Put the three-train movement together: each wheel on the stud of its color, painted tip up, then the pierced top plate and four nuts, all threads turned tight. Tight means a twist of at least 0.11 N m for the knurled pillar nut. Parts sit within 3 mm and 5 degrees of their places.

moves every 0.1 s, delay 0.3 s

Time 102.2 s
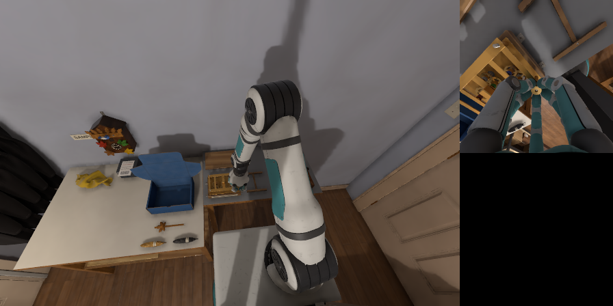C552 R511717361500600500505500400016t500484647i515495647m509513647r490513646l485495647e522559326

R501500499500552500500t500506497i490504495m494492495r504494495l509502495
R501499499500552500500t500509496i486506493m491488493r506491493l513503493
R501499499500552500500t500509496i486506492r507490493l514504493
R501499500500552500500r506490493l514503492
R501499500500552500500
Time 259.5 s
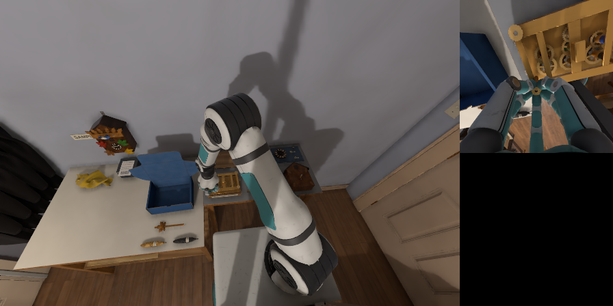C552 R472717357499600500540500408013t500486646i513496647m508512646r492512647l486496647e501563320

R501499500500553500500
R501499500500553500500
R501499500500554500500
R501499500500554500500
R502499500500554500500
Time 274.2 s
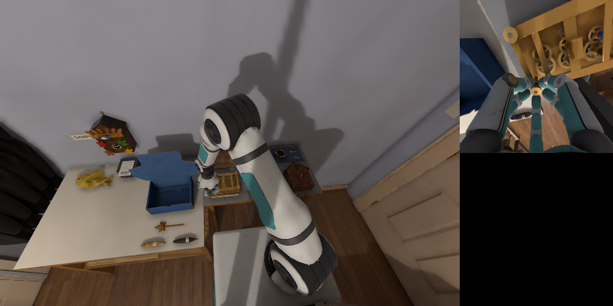C552 R472717357500600500542500409023t500481646i518494646m511516646r488516646l481494646e501564320

hold
R501499499500501500500t500502500i498500500m499498500r501498500l502501500
R501498499500503500500t500505500i496501500m498496500r503496500l505501500
R501499499500507501500i496501500
R501499500500513501500t500505500i496502500m497496500r503496500l505501500
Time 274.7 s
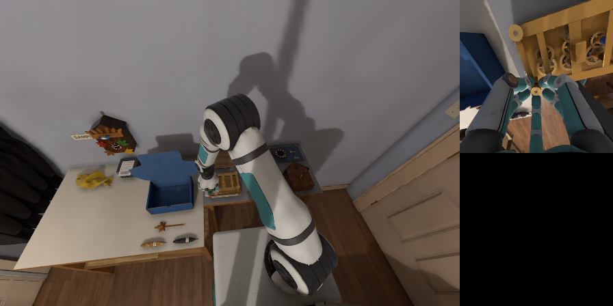C552 R472717357500600500544500410023t500481646i518494646m511516646r488516646l481494647e501564320

R502499499500528500500i495502500m497496500r503496500l505502500
R501499499500543500500t500499500m500500499r500500499l500500499
R501500499500550500500t500502499i498501499m498498498r502497498l503501498
R501500499500552500500t500506497i494502496m495494496r504494496l507502496
R501499499500552500500t500509495i490503493m492490494r507490494l512504494
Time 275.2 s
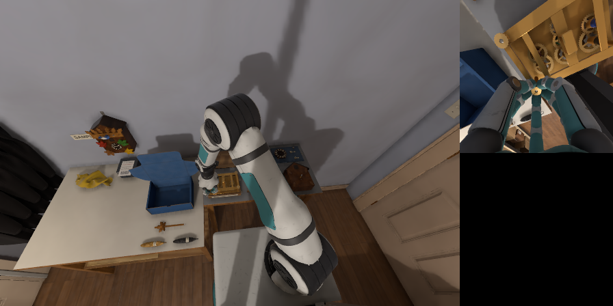C552 R472717357500600500514500401015t500485647i514496647m509512648r491513648l485495648e501564320

R501499499500552500500t500510495i488504493m491489493r508488493l514504493
R501499500500552500500r507488493
R501499500500552500500r506488493l513503493
R501499500500552500500i489505493
R501499500500552500500
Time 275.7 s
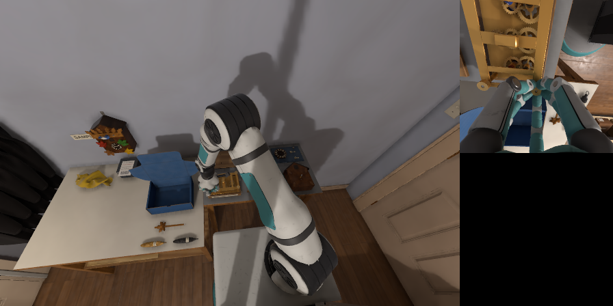C552 R472717357500600500427500432013t500486646i512495646m509511647r492513647l487496647e501564320

R501499500500552500500
R501499500501552500500
R501499500501552500500
R501499500500551501500
R501499500500551501500
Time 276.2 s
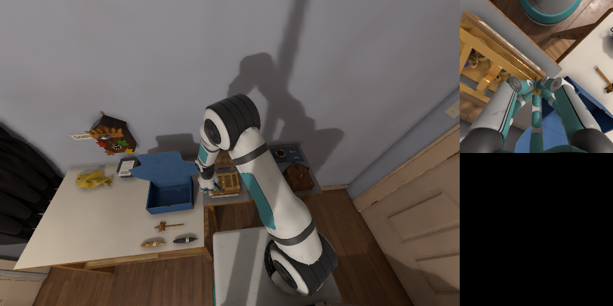C552 R472717357500600500402500522013t500486647i513496646m510512647r492513647l487496647e501564320

R501499500500552500500m490490493r505488493
R501499500500552500500
R501499500500552500500
R502499500500552500500
R502499500501552500500
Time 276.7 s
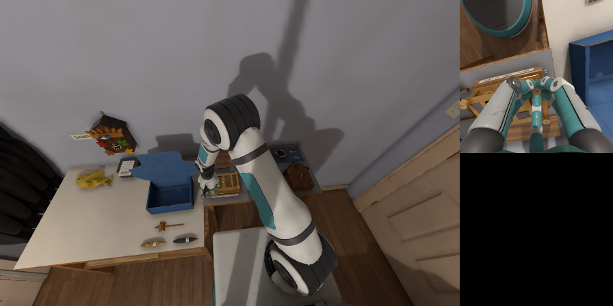C552 R472717357500600500462500593013t500486647i513496646m509511647r492512646l487495647e501564320

R502499500501552500500
R502499500500552501500
R502499500500552501500
R502499500500552500500r505490494l512506493
R502499499500551500500
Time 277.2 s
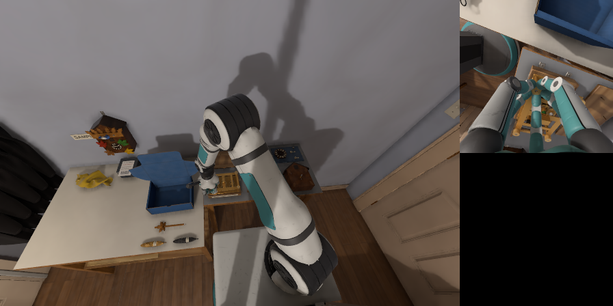C552 R472717357500600500555500584013t500486647i513496646m509511647r492511646l487495647e501564320

R502499499500552500500
R502499499500552500500
R502499499500552500500
R502499499500551500500
R502499499500538500500
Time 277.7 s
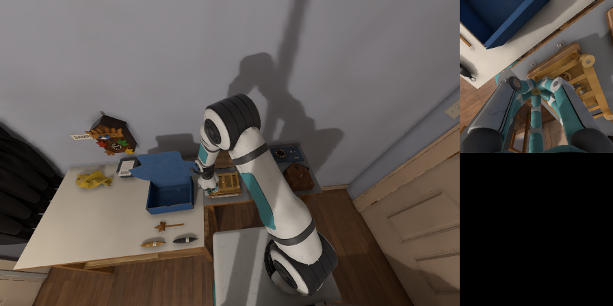C552 R472717357500600500600500503013t500486647i513496646m508511647r491511646l487495647e501564320

R501499499500518500500
hold
hold
R501499499501499500500t500507496i492502495m495493495r504493496l509504495
R501499499501497500500t500502499i498501499m498498499r501498499l503501499
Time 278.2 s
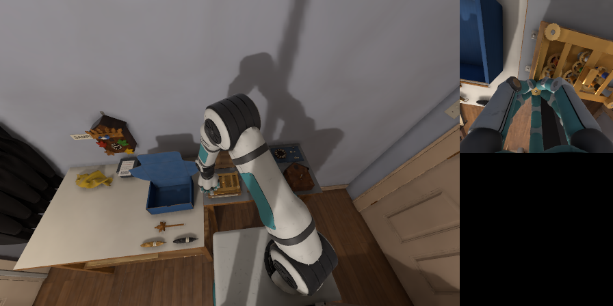C552 R472717357500600500582500443013t500486647i513496646m508512647r491512647l486495647e501564320

R502499499500493500500t500499500i501500500m500501500r500501500l499500500
R502499499500487500500
R501499499500472500500t500499500i501500500m501501500r500501500
R501499499500457500500r499501500l499500500
R501499499500450500500t500497499i503498499m502502499r498503499l497500499
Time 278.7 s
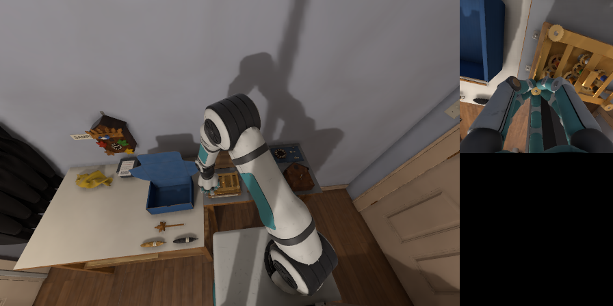C552 R472717357500600500586500449016t500484647i514496647m509513647r490513647l485494648e501564320

R501499499500448500500t500496499i504498499m502503499r498503499l496499499
R501499499500448500500m502503500
R501499499500448500500t500498500i502499500r500501500l498500500
R501499499500448500500i501500501
R501499500500449500500i500500501
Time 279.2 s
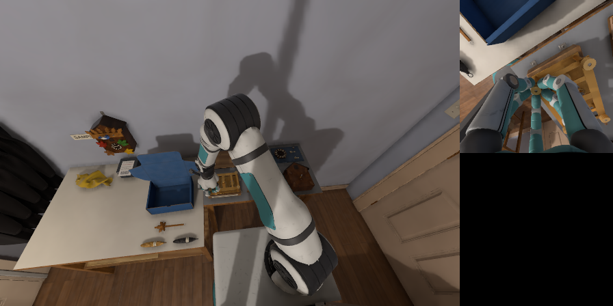C552 R472717357500600500596500529022t500481646i517495646m510515646r488515646l482493647e501564320

R501499500500449500500
R501499499500448500500t500501500
R501499499500448500500
R501499499500448500500l501500500
R501499499500448500500
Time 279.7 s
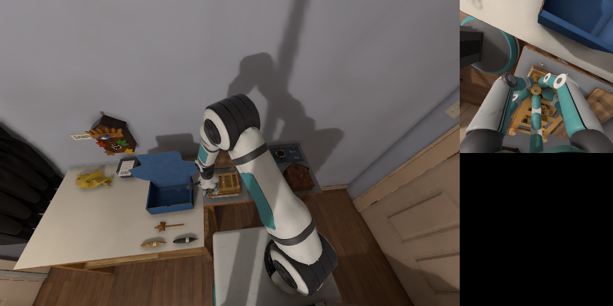C552 R472717357500600500531500595024t500480646i519494647m511516647r489516646l481493647e501564320

R501499499500448500500
R501499499500449500500
R502499499500449500500
R502499499500448500500
R501499500500448500500
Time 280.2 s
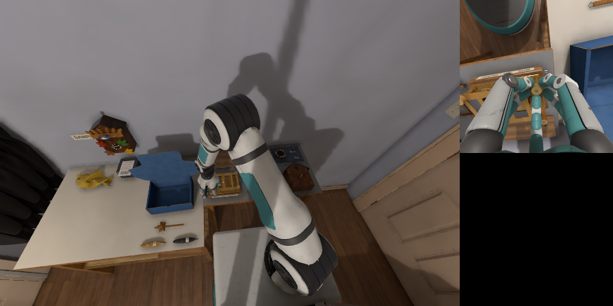C552 R472717357500600500439500580023t500481646i519494647m511516647r489516646l481494647e500564320

R501499499500448500500
R501499499500448500500
R501498499500449500500
R501498499500449500500
R501499499500448500500
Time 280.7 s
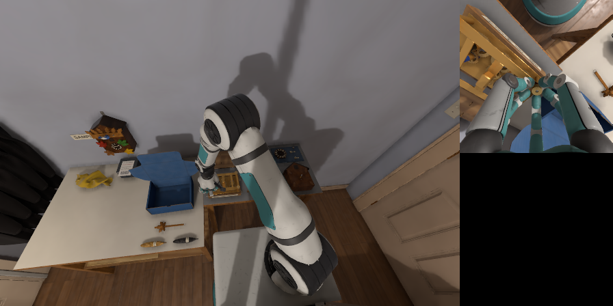C552 R472717357500600500400500496023t500481646i519494647m511516647r489516646l482494647e501564320

R501499499500448500500
R501499499500448500500
R501499499500448500500
R501499499500448501500
R501499500500449501500
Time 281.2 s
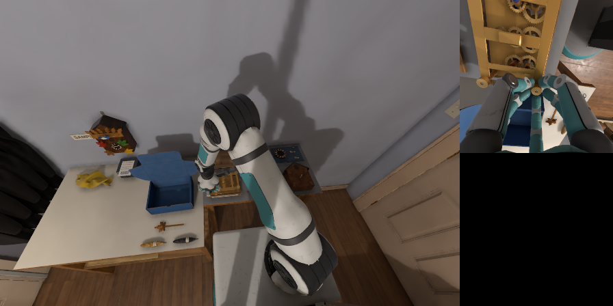C552 R472717357500600500446500416023t500481646i519494647m511516647r489516646l482494647e501564320

R501499500501449500500
R501499499501461500500
R501499498500482500500
hold
hold
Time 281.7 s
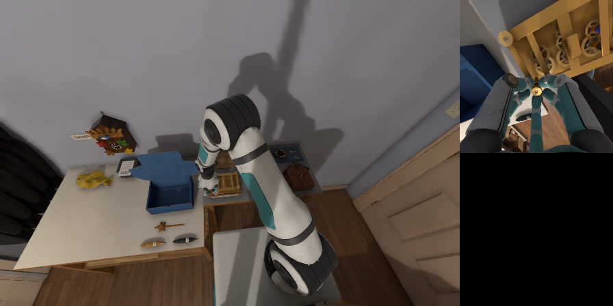C552 R472717357500600500537500407023t500481646i519494647m511516647r489516646l482494647e501564320

R501499500500502500500t500502500i498500500m499498500r501499500l502501500
R501499499500503500500t500505500i495501500m497496500r502497500l505502500
R501499499500506500500
R501499499500513500500t500505501i495502500m497495500r502497501l505502500
R502499499500528500500t500505500i495502499m497495499r502497500l501500499
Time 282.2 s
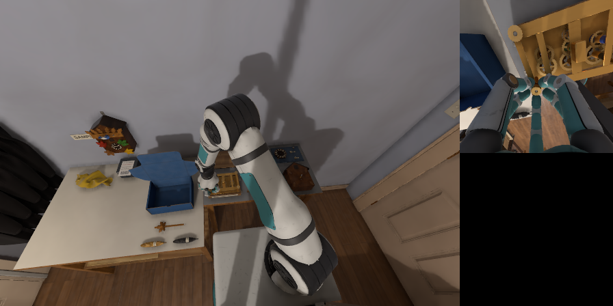C552 R472717357500600500543500410022t500482646i518494647m511515647r489515646l482494647e501564320

R502499499500543500500t500500499i499500499m499499499r503496500
R501500499500551500500t500503498i496501498m497497498r502497498l505501498
R501500499500552500500t500507496i492503495m494493495r505494495l510504495
R501499499501552500500t500510495i488505493m491489493r507490493l514505493
R501499499501552500500t500511495i487505493m490488492r507489493
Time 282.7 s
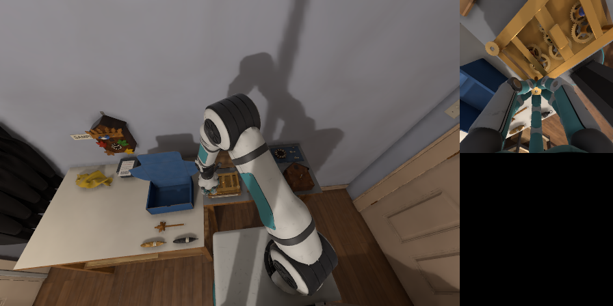C552 R472717357500600500494500400015t500485647i514495647m509512648r491513648l484495647e501564320

R501499499500552501500
R501499499500551501500m490489492
R501499500500551500500l512505493
R500499500500552500500
R500499500500552500500
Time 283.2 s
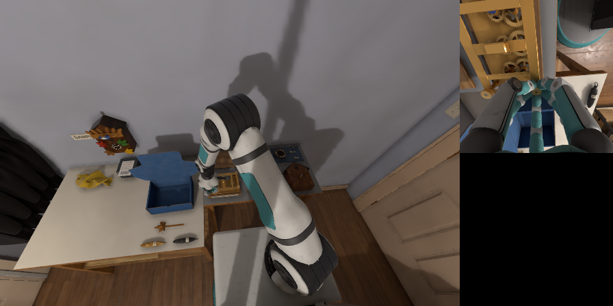C552 R472717357500600500415500448013t500487647i513496647m509511647r492512646l487495647e501564320

R501499500500552500500
R501499500500552501500
R501499500501552501500
R501499500501552500500
R501499500500552500500
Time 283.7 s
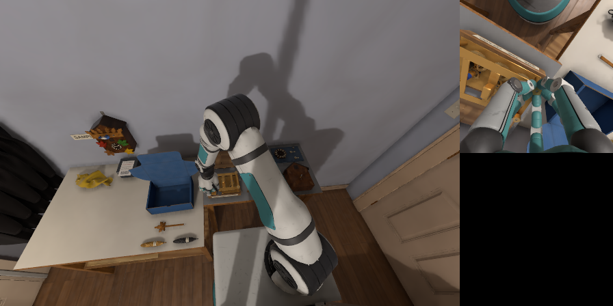C552 R472717357500600500408501540013t500487647i513496647m509511647r492512646l487496647e500564320

R501499501500552500500
R501499501500552500500
R501499501500552501500i487503492m489490492
R502499501501552501500
R502499500501552500500i487503493l511506494
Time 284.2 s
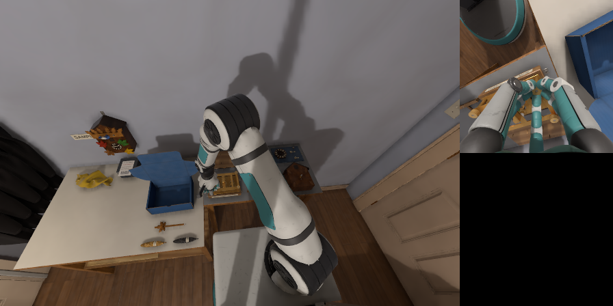C552 R472717357501600500481500598013t500487647i513496647m510511647r492512646l487495647e501564320

R502499500500551500500
R502499500500552500500
R502499500500552500500
R502499500500552500500
R502499500500552500500
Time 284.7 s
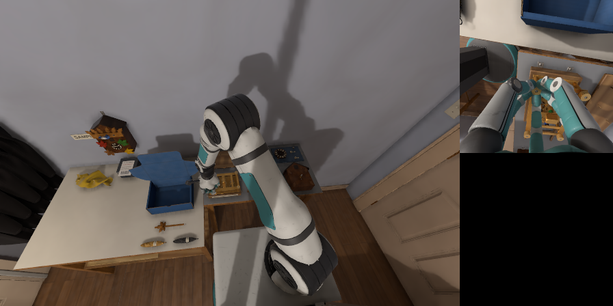C552 R472717357500600500570500572012t500487647i513495647m509511647r492512646l487495647e501564320

R502499499501552500500
R502499499501552500500
R502499499500551500500
R502499499500538500500
R502499499500518500500
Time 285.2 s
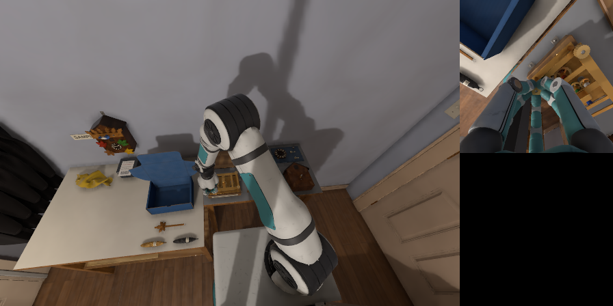C552 R472717357500600500599500483013t500487647i513496647m509511647r491512647l486495647e501564320

hold
hold
R502499499500499500500t500507496i492502495m493493495r505492495l508505495
R502499499500497500500t500502499i497501499m498498499r501498499l503501499
R502499499500493500500t500499500i501500500m500501500r500501500l499500500
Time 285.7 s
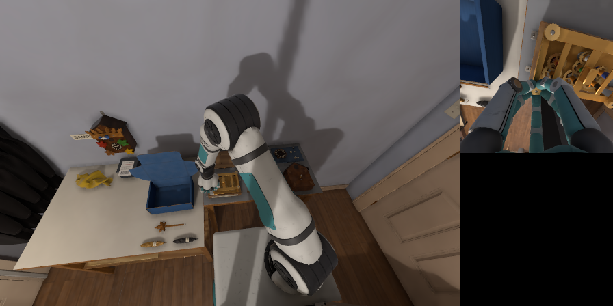C552 R472717357500600500582500442013t500487647i512496647m509511647r491512647l486495647e501564320

R502499499500486500500r500501500
R502499499500471500500t500499500m501501500r500501500
R501499499500457500500i501499499l499501499
R501499499500450500500t500497499i503498499m503503499r498503499l497500499
R501499499500448500500t500495499i505498500r497504500l495499499
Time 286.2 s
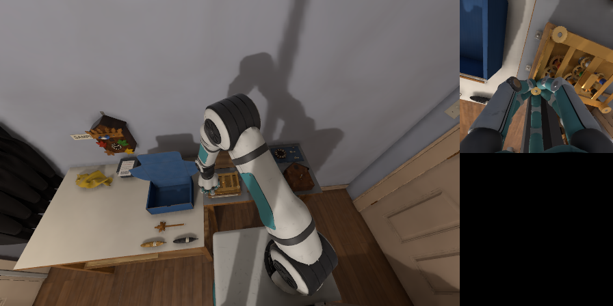C552 R472717357500600500590500456016t500485648i514496647m509512647r490513647l484494648e501564320

R501499499500448500500t500495498i504499500l497499499
R501499499500448500500t500498499m501502500r499501500l499500500
R501499499500448500500r501499500
R501499499500449500500
R501499499500449500500
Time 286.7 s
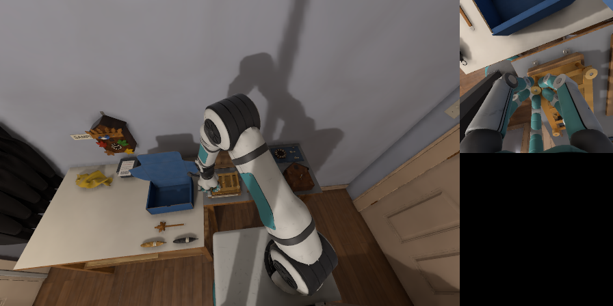C552 R472717357500600500589500546025t500479646i518494647m512515646r488517647l481494646e501564320

R501499500500448500500
R501499500500448500500
R501499499500448500500
R501499499500448500500t500501501
R501499499500448500500
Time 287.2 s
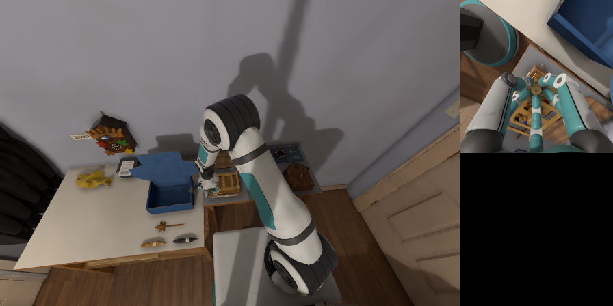C552 R472717357500600500512500599024t500480646i519494646m512516646r489516647l481494647e500564320

R501499499500449500500
R501499499500449500500
R501499499500448500500
R501499499500448500500
R501499499500448500500
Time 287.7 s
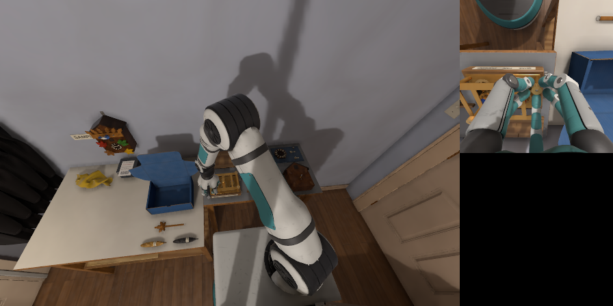C552 R472717357500600500426500567023t500481647i519494646m512516646r489516647l481494647e500564320

R501499499500448500500
R501499499500448500500
R501499499500449500500
R502499499500449500500
R502499499500448500500
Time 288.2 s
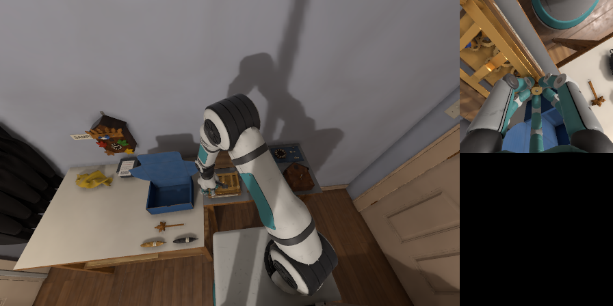C552 R472717357500600500403500477023t500481647i519494646m512516646r489516647l481494647e500564320

R501499499500448500500
R501499500500448500500
R501499499500448500500
R501499499500448500500
R501499499500449500500
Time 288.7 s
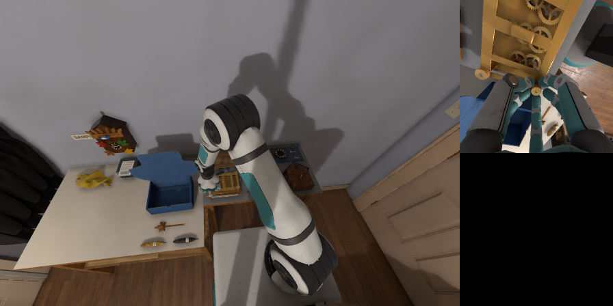C552 R472717357500600500463500407023t500481647i519494646m512516646r489516647l481494647e501564320

R501499499500462501500
R501499499500482501500
hold
hold
R501499499501502500500t500502500i499500500m499500500r501499500l501500500
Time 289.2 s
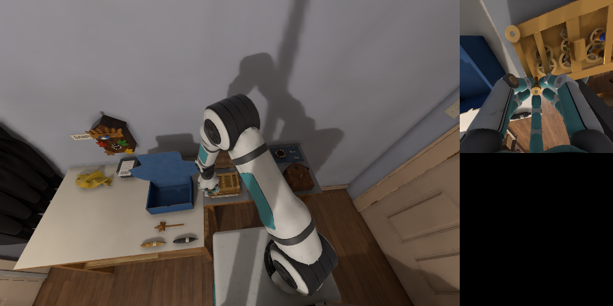C552 R472718357500600500543500410023t500481647i519494646m512516646r489516647l481494647e501564320

R501499499501503500500t500506500i496501500m497497500r503496500l505501500
R501499499500506500500m497496500
R501499500500513500500t500506500i495502500r503495500l505502500
R501499499500529500500t500501499i495502500m497496500r501499499l506502499
R502499499500544500500i495502500m498498500l501500499
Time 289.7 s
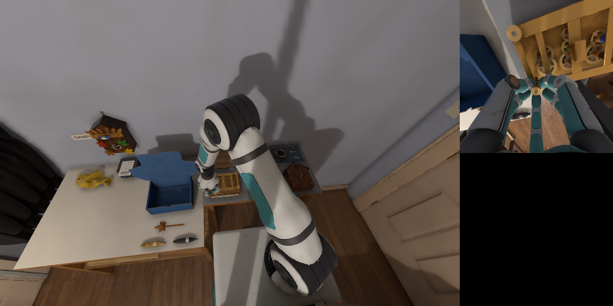C552 R472718357500600500542500409019t500484647i517494647m511515647r490514647l483494647e500564320

R502499499500551500500t500505498i497501498m497497498r503495497l504501498
R501499499500552500500t500510496i492503494m494493494r507490494l510503494
R501499499500552501500t500513494i487505491m491488491r510485491l517505490
R501499499500552501500t500513492i485505490m489487490r510484490l518505489
R501499499500553500500l516505490
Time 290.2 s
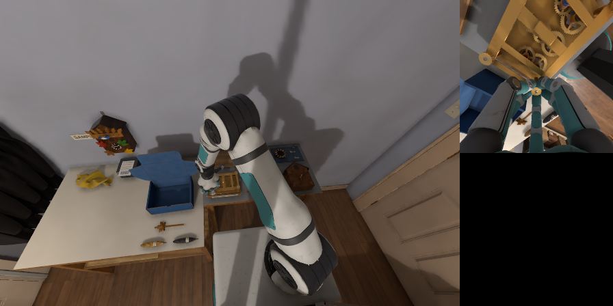C552 R472717357500600500474500403014t500486647i513495647m509512647r491513647l485496647e501564320

R501499499500553500500t500512493m488488490l515505491
R500498499500552500500i486504491
R500498499500552500500
R501499500500553500500
R501499500500553501500
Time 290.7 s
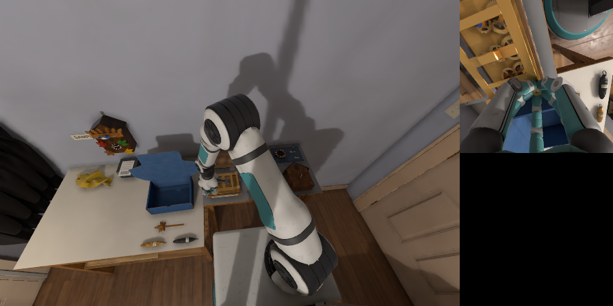C552 R472718357500600500406500467012t500488647i513496646m510511646r492512647l487496646e500564320

R501498500500552501500
R501498500500552500500
R501499500500553500500m487489490
R501499500500553500500
R501498500500553500500
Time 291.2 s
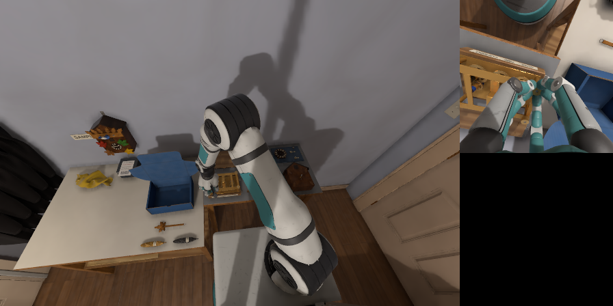C552 R472718357500600500419500559012t500487647i513496646m510511646r492512647l487496646e501564320

R501498501500552500500
R501499501501552501500
R501499500501553501500
R502498500500553500500m487490491r507485491l514506491
R502499501500553500500
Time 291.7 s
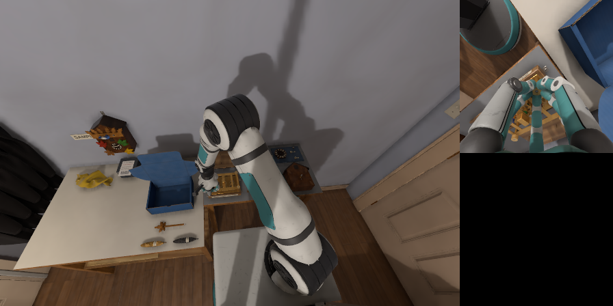C552 R472718357501600500504500600012t500487647i513495646m510511646r493512647l487495646e500564320

R502499500500553500500m485491491r506484491l515503492
R502498500500553501500i488509492m485492491r504483491l516501491
R502498500500552501500i490512493r501482491l517498491
R502498499501549500500i492513493m486493492r500481491l518496491
R502498499501544500500t501514492i492515493r499480491l518494491
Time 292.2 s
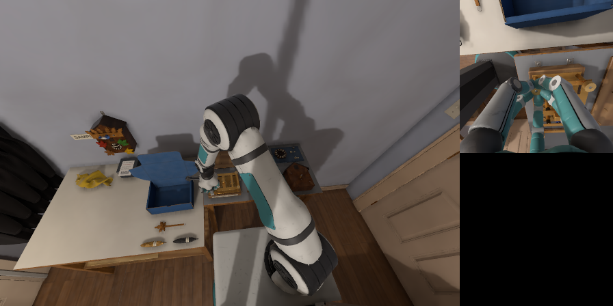C552 R472718357500600500585500553012t500487647i510491645m510509646r496514646l486500646e501564320

R502499499500539500500
R502499500500536500500i493517493m485494492r498479491l519492491
R502498500500533500500t501514492m483495491l519491490
R502499500500529500500t501514492i492517492l519490491
R502499500500519500500
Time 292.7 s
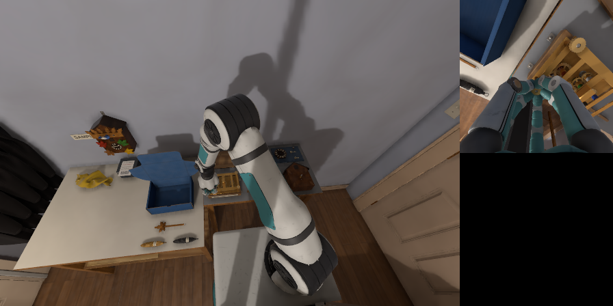C552 R472718357500600500597500474012t500486647i510491645m511509646r493512647l486500646e501564320

Rt501514492i490511492r506482489l515502491
Rt500513493i493508495m485493492l512513491
Ri493504495l511515491
R501499499i494498498m494490494r508482489
Ri493497497m494489493r509482488l510514491
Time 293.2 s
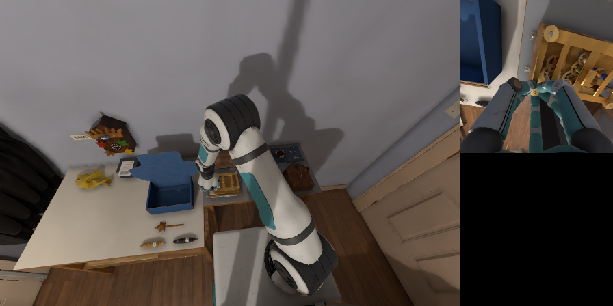C552 R472718357500600500582500443012t500487647i511503643m503513645r489512648l493487645e500564320

Ri493496497m495489493l510515491
hold
R501499499i493496497m495489493r510482488l511516491
Rt499513492i493495497
Ri493494498m496489494l510517491
Rl509517491
Ri492494498m497489494r511482488
Rt500507496i496498498m498494497r506490494l504508495
R501499497t500499500i500503499m499499500r500499500l497501500
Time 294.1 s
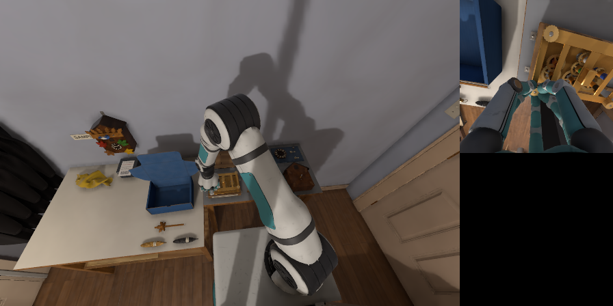C552 R472718358500600500582500443012t500488647i511501644m503513645r489512648l492488645e501564320

Rt500498500i501503499m499500500r499500500l496501501
R501499497t500498500i501503499m499501500r499500500l495501501
Rt500499499m500501499r499500499l495501500
Rt500499499i500502499r499501499l496501500
Rt500496499i503500499m503504499r497504499l494499500
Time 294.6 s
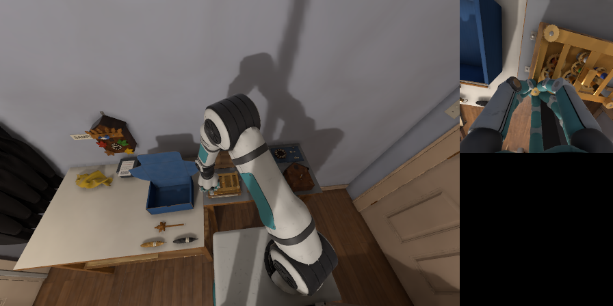C552 R472717357500600500582500443016t500485647i513499645m504514646r489514648l489488645e501564320

Rt500493500i507496500m506505500l493502501
Rt500494500i508493501m507504501r499503500l494504501
Rt500497500i506494502m505501501l496505501
Ri501497502m503499501
Rt500501500
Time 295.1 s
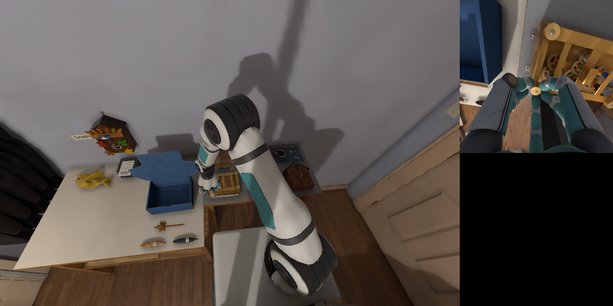C552 R472718357500600500582500443025t500479646i518498644m508518645r486517647l481489646e501564320

hold
Rl501500500
hold
R501495499t500496500i503498500m503503500r498503499l497499500
R501488499t500493500i507497500m505506500r496506499l494498500
R502480498500500501500t500490500i510496500m506508500r495508500l491497500
R506476495499499502500t500489500i511496500m507509500r494509500l490496500
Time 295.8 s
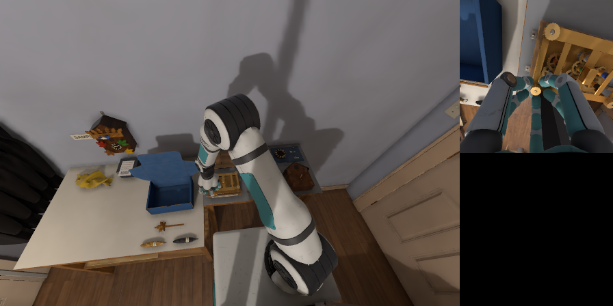C552 R472717357500600500582500443027t500479646i520494647m512518646r487517647l479493646e501564320

R512477492496497505500t500489500i512496500m507509500r493510500l489496500
R519483487493495509500t500489500i512496500m507510500r493510500l488496500
R523488485493494512500t500489500i512496500m507510500r493510500l488496500
R522489486495494514500t500490500i510497500m506509500r494509500l490497500
R520488488498494515500
